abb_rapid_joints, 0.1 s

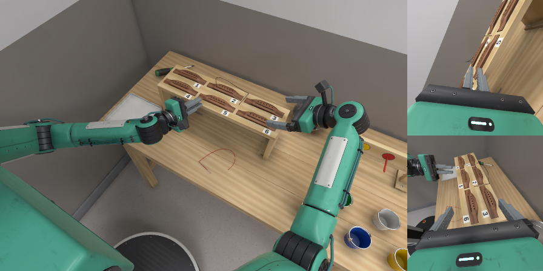R joints 43 25 -15 70 86 -89 110, 719 -223 247, 13 84 -52, 99 -14 2, 110. L joints 30 27 -60 108 -29 -50 0, 648 48 203, 95 -25 -19, -26 -30 -92, 10. Torso joints 755. Camera 183 -281 871, 45 30 -84, 52 -86 -3
T_ROB_R: MoveAbsJ [42.6,25.2,-14.9,69.9,86.4,-88.6,110.5], vmax, fine, tool0;
T_ROB_R: g_MoveTo 109.8;
T_ROB_L: MoveAbsJ [29.9,27.3,-59.6,107.6,-28.9,-50.2,0.3], vmax, fine, tool0;
T_ROB_L: g_MoveTo 9.9;
Set_torso [755.2];

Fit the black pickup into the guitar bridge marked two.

T_ROB_R: g_MoveTo 110.0;
T_ROB_L: MoveAbsJ [32.1,27.4,-66.8,106.0,-36.0,-56.0,-12.1], vmax, fine, tool0;
T_ROB_L: g_MoveTo 17.9;
